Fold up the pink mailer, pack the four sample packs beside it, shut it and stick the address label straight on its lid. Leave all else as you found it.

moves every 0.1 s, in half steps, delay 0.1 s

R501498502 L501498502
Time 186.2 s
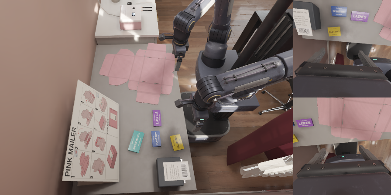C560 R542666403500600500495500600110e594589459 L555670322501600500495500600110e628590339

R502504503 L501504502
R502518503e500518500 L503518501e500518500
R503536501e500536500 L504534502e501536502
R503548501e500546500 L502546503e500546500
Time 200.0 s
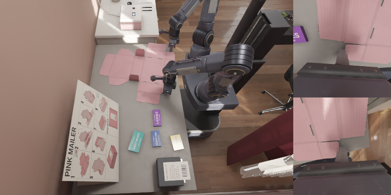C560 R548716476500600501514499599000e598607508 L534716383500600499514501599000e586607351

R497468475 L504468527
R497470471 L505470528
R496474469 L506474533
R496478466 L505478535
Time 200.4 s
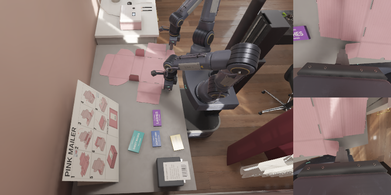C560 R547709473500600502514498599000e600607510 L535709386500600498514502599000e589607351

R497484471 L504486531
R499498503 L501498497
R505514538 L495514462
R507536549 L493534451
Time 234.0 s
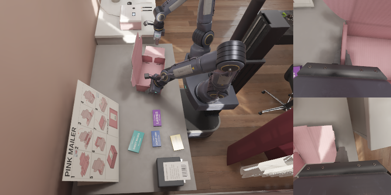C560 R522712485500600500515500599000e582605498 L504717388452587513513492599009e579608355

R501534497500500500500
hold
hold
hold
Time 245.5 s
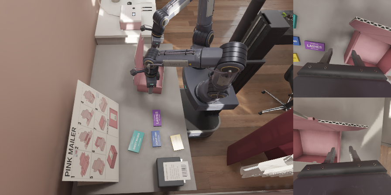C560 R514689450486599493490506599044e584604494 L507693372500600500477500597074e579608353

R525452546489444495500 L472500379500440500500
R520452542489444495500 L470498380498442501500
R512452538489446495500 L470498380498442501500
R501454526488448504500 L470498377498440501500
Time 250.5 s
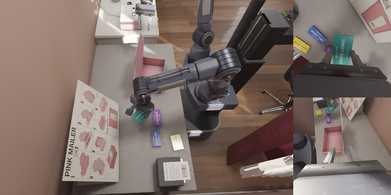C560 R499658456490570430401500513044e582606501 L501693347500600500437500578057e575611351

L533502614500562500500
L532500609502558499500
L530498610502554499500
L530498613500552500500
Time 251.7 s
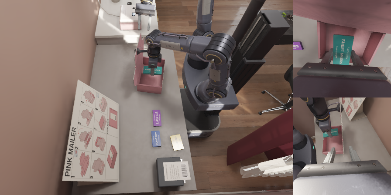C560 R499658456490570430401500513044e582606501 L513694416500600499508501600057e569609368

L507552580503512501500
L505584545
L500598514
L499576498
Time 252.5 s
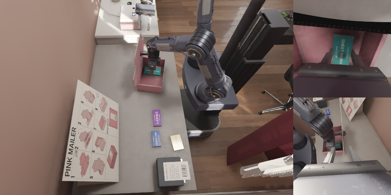C560 R499658456490570430401500513044e582606501 L514718427500600500513500599057e557615378

hold
hold
hold
L502500499500500500513
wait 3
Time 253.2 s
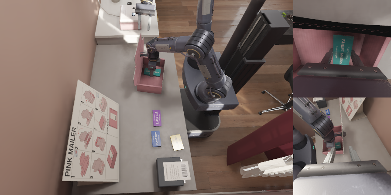C560 R499658456490570430401500513044e582606501 L514719427500600500513500599065e557615379

hold
hold
L502490499
L502448499
L502402496500500500506
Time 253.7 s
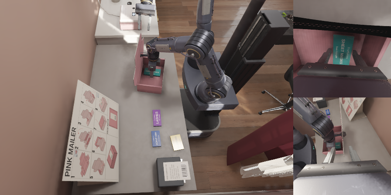C560 R498658456490570430401500513044e582606501 L514715427500600500513500599070e558614378

L506382481501498502500
L509392460500496500500
L504430424500490500500
L497472395500482500500
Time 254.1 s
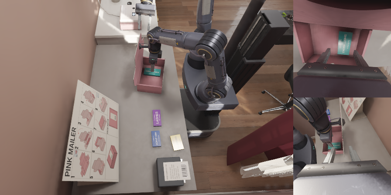C560 R499658456490570430401500513044e582606501 L514695421500600500511500599076e569609369

L494494373499478498500
L495498374499478498500
L497500373498478501500
L498500375498476501500
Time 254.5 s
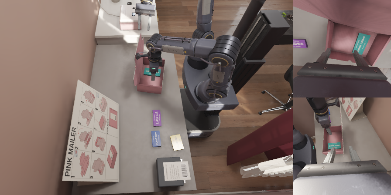C560 R499658456490570430401500513044e582606501 L513693396500600500496500600076e579607358

L502500394500462500500
L506498413500444500500
L511498429500430500500
L512500433499424498500
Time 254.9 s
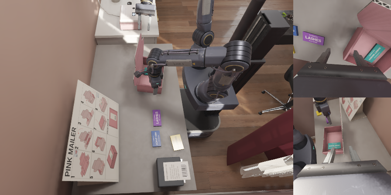C560 R499658456490570430401500513044e582606501 L513693374500600500464500593076e585607353

L513500435500424500500
L513498435498422501500
L514498436498424501500
L514498436500426500500
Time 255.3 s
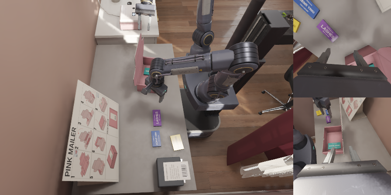C560 R499658456490570430401500513044e582606501 L516693361500600500420500560076e589607352

L513500435500424500500
L514506439500426500500
L511526449500438500500
L510548459500454500500
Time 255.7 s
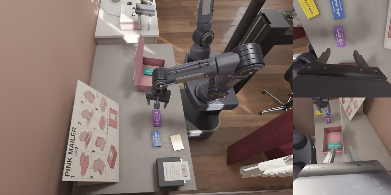C560 R499658456490570430401500513044e582606501 L518694348500600500400500510076e591607350

L504560478500478500500
L503558493
L503536501498500501500
hold
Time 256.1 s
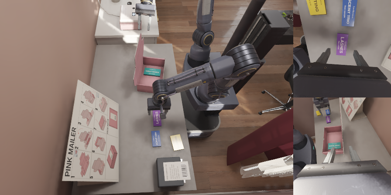C560 R499658456490570430401500513044e582606501 L519706344500600500400500495076e586608350

hold
hold
hold
L501526497
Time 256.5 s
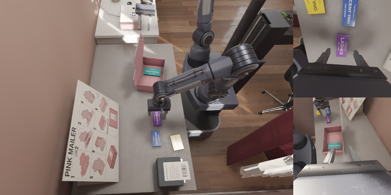C560 R499658456490570430401500513044e582606501 L519707344500600500400500495076e586607350

L503552493
L504550495
L502534499
L503526501
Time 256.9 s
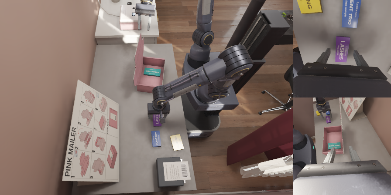C560 R499658456490570430401500513044e582606501 L519716343500600500400500495076e581609350

L503522501
L501512502
hold
hold
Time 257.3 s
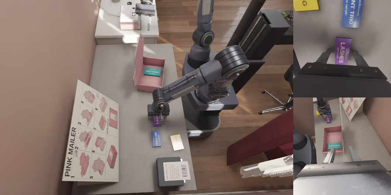C560 R499658456490570430401500513044e582606501 L519719343500600500400500495076e579610350

L502498499500500500461
hold
hold
hold
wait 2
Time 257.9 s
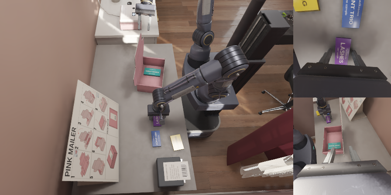C560 R499658456490570430401500513044e582606501 L519719343500600500400500495050e579610350

hold
hold
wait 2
L501452502500500500504
L501406504
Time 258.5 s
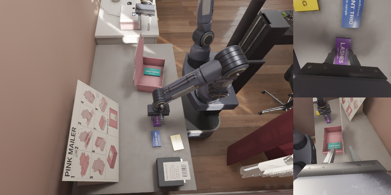C560 R499658456490570430401500513044e582606501 L520719343500600500400500495043e581609350

L500382514
L498394526500504500500
L495422538500520500500
L491456547499540498500
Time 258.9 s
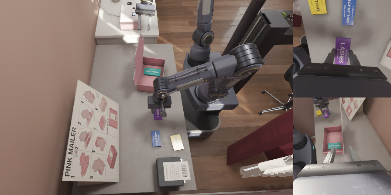C560 R499658456490570430401500513044e582606501 L519696346499600500400499498043e592606351

L493482549499554498500
L493492549500560500500
L493498549502562499500
L492500552502564499500
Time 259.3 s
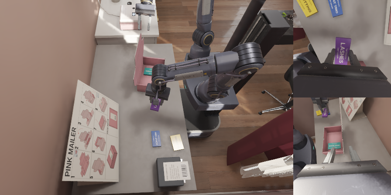C560 R499658456490570430401500513044e582606501 L517693357500600499407500536043e590606352

L493500549500564500500
L494500548500564500500
L493500549500564500500
L491500550500562500500
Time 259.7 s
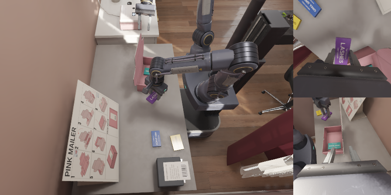C560 R499658456490570430401500513044e582606501 L515693367500600500434500575043e586607353

L493500549501562502500
L494500551500562500500
L493500561500560500500
L493502573500554500500
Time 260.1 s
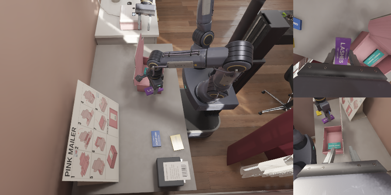C560 R499658456490570430401500513044e582606501 L513693378500600500473500596043e582607355

L495502591500546500500
L496506603500538500500
L497528597501530502500
L497556580501522502500
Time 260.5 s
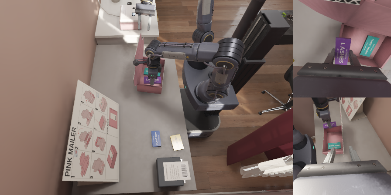C560 R499658456490570430401500513044e582606501 L512695397500600499505501600043e574608361

L498584546500514500500
L499596516
L501576497503500501500
L502544496
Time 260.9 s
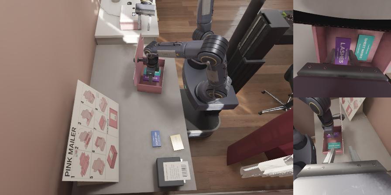C560 R499658456490570430401500513044e582606501 L511712405501600499514501599043e563612366

L502526499
L502522499e484510499
L502514499
hold
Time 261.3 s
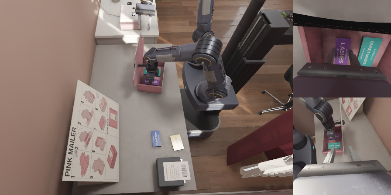C560 R499658456490570430401500513044e582606501 L511718405500600500513500599043e561614366

hold
L502500499498500501514
hold
L502500499500500500500
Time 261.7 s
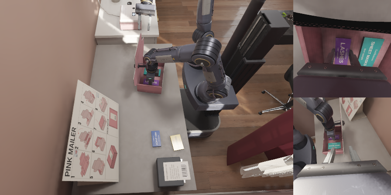C560 R499658456490570430401500513044e582606501 L511719405500600500513500599043e561613366

hold
hold
hold
L502490499
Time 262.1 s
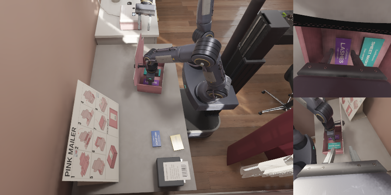C560 R499658456490570430401500513044e582606501 L511719405500600500513500599057e561614366

L502446499
L503400498500500500528
L510384483500496500500
L520394462500492500500
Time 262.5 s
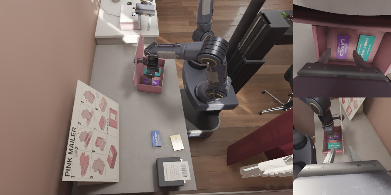C560 R499658456490570430401500513044e582606501 L511702404500600500512500599085e570610363

L530432428500480500500
L540470399500466500500
L545494383500456500500
L545500383500452500500
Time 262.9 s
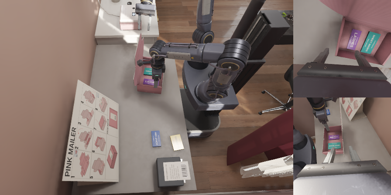C560 R499658456490570430401500513044e582606501 L519693385499600500491500600085e586607354

L543500383499442498500
L541498384499430498500
L541498384499424498500
L541500381500422500500
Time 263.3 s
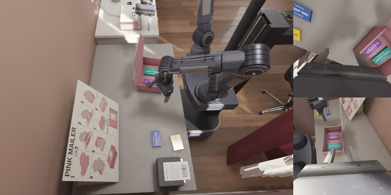C560 R499658456490570430401500513044e582606501 L527693360500600500445500584085e600606349

L541500384500424500500
L541498384500424500500
L540498382499422498500
L541498384497424499500
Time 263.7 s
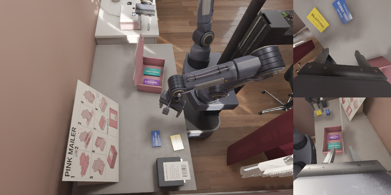C560 R499658456490570430401500513044e582606501 L536693336500600501409500542085e608607348

L541498381498422501500
L539504388498426501500
L533526407500438500500
L522550434500458500500
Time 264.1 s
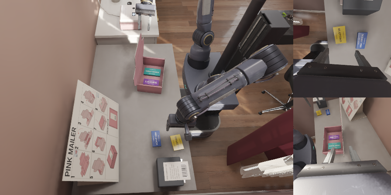C560 R499658456490570430401500513044e582606501 L543695313500600501400500490085e606606349

L512560465497478499500
L505558489
L503536501
hold
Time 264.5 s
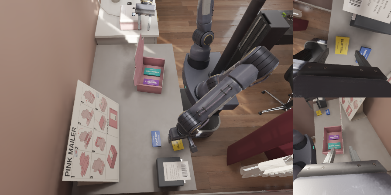C560 R499658456490570430401500513044e582606501 L545707308500600500402500480085e599607347

hold
hold
hold
L500526500
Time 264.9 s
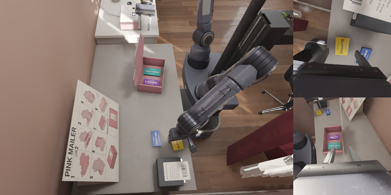C560 R499658456490570430401500513044e582606501 L545707308500600499402500481085e600607347

L502550499
L503552501
L503532501
L503524501
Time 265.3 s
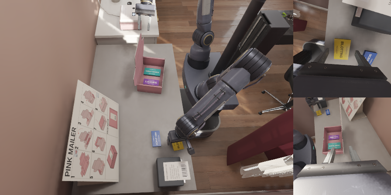C560 R499658456490570430401500513044e582606501 L545716308500600500402500481085e594608346

L502522499
L503514501
L501504502
hold
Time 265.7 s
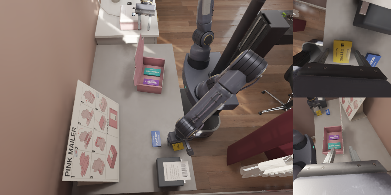C560 R499658456490570430401500513044e582606501 L545719308500600499402500481085e591609345

L501498502500500500462
hold
hold
hold
hold
